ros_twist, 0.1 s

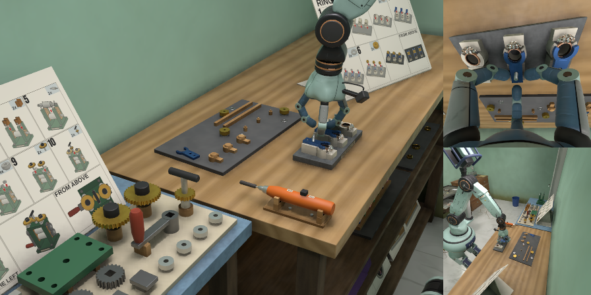R 403 47 42, 8 -4 -100, 60 80 2, 26, tips 0 -22 133, 19 10 132, -17 9 131. Base. Camera -14 1125 584, 48 -75 -46, -85 -53 -2

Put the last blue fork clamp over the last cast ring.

twist: {linear: {x: 0.022, y: 0.021, z: 0.055}, angular: {x: 0.00, y: 0.00, z: -0.35}}
gripper: {position: 0.029}
thumb: {thumb_x: 0.000, thumb_y: 0.000, thumb_z: 0.000}
index: {index_x: 0.003, index_y: 0.014, index_z: 0.000}
middle: {middle_x: -0.016, middle_y: 0.010, middle_z: 0.002}
cmd_vel: {linear: {x: 0.000, y: 0.000}, angular: {z: 0.00}}
